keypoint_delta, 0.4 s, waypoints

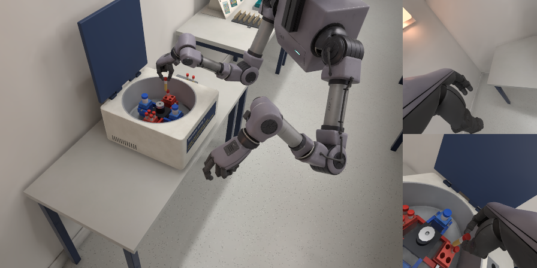R -135 918 1272, 1 100 0, -93 1 38, 4, tips 15 32 124, 21 56 125, 5 45 63, -12 43 55, -28 40 51. L 91 782 616, 0 100 -1, 95 0 32, 62, tips 15 -8 125, 24 -85 125, 5 -85 126, -11 -40 66, -27 -38 59. Base. Camera 1183, 3 71 70, 100 -4 0

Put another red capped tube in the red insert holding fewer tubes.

R499532497494500502503500499t503511497i499490496m500499501r500499500l500500500 L500500500500500501500500501t500500500i500500500m500500500r500500499l500500500 B500500500
